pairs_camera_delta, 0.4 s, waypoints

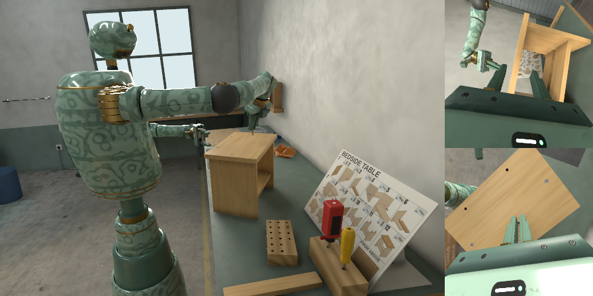R 130 -91 1084, -16 75 64, 78 -30 55, 6. L -72 -44 1232, 51 25 -82, 7 94 32, 50. Base. Camera 1443, -7 -94 -32

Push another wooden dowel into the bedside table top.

R: position x=-62 y=-14 z=+78 rotation rx=-2.9 ry=-10.6 rz=-1.8 grip=-6 | L: position x=-1 y=+0 z=-1 rotation rx=+0.1 ry=+0.1 rz=+0.1 | base forward=+0 left=+0 turn_left=+0.0
